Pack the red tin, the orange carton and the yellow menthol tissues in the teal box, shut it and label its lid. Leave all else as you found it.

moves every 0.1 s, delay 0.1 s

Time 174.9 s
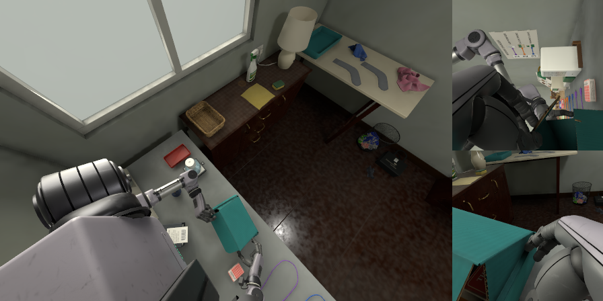C566 R534729214458574552580502560079t515501625i525598625m505593625r489540566l473538560e487638139 L491708249582544464518540590003t516466624i521445626m505450623r488457555l472459551e411643249

R494506500i498481501 L495502494492499511500m500502501
Ri498481501 L492503492490499514500
L492503491490499514500
R493506500i498482501 L493501492489499514500
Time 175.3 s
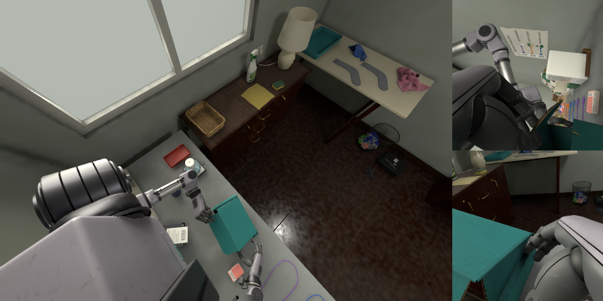C566 R534729214458574552580503560077t515501625i525594625m505593625r489540566l473538560e487638139 L488709247575551458512552585003t515465624i521446625m505449624r488457555l472459551e411643249

R493505499 L494500494489499515500m500504497
L495500495489499515500
L495500495488499515500
R494506498 L495500496488500515500
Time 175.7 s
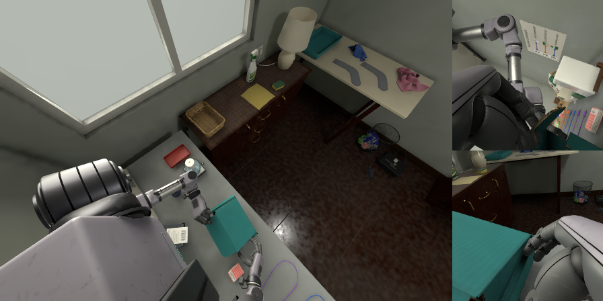C566 R534728214458574552579503561075t515501625i524590626m505593625r489540566l473538560e487638139 L486709244565557450500566575001t515463623i521446625m505448624r488457555l472459551e412644248

Ri499488500 L496500497489500514500
L497499497489500514500
Ri499491500 L497498497489500514500t502483493m500507497
L497499498489500514500
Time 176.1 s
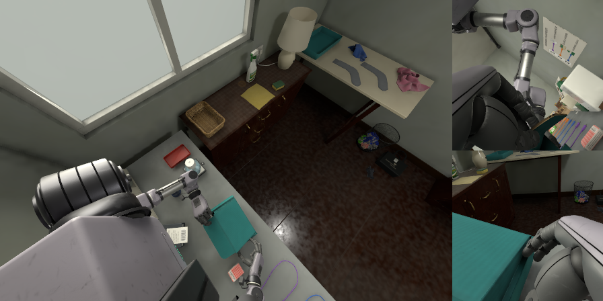C566 R534728215457574552579503561074t515501625i524588626m505593625r489540566l473538560e487638139 L484708243554559440485577562001t514463623i521447625m505447624r488457555l472459551e413644249

Ri499493500 L497499498489500514500
L497499499489500514500
Ri499494501 L498498499489500514500
Ri500495501 L499498500489500514500
